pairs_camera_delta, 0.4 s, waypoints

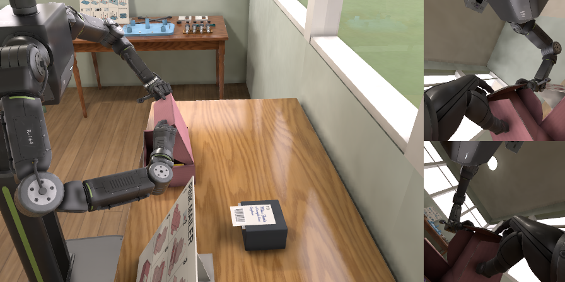R -140 -21 1161, 17 -16 97, -14 -98 -14, 45, tips 15 0 104, 12 78 105, 5 37 62, -8 33 56, -18 32 50. L -168 -132 1337, 43 75 -50, 2 55 84, 41, tips 10 -3 105, 12 -76 106, 5 -37 58, -8 -34 52, -18 -34 47. Base. Camera 1567, -1 -85 -53

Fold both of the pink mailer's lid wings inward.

R: position x=-26 y=+20 z=+8 rotation rx=+1.4 ry=+3.9 rz=-12.4 grip=-3 thumb thumb_x=-1 thumb_y=+3 thumb_z=+1 index index_x=+1 index_y=-1 index_z=+0 middle middle_x=+0 middle_y=+0 middle_z=+0 little little_x=+0 little_y=+0 little_z=+0 | L: position x=-27 y=+21 z=+7 rotation rx=+2.2 ry=+9.2 rz=-8.9 grip=-17 thumb thumb_x=+3 thumb_y=-4 thumb_z=+1 index index_x=+1 index_y=+6 index_z=+1 middle middle_x=+0 middle_y=+0 middle_z=+0 ring ring_x=+0 ring_y=+0 ring_z=+0 little little_x=+1 little_y=+1 little_z=+0 | base forward=+0 left=+0 turn_left=+0.0
